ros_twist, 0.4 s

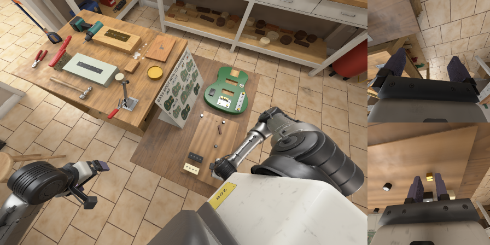R 76 -167 63, 0 -1 -100, -47 88 -1, 29. L 400 240 315, 0 0 -100, 0 100 0, 94. Base. Camera 201 -36 807, 26 -23 -94, -66 -75 0

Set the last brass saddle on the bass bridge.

right_twist: {linear: {x: 0.000, y: 0.000, z: -0.063}, angular: {x: 0.00, y: 0.00, z: 0.00}}
right_gripper: {position: 0.029}
left_twist: {linear: {x: 0.000, y: 0.000, z: 0.000}, angular: {x: 0.00, y: 0.00, z: 0.00}}
left_gripper: {position: 0.094}
cmd_vel: {linear: {x: 0.000, y: 0.000}, angular: {z: 0.000}}
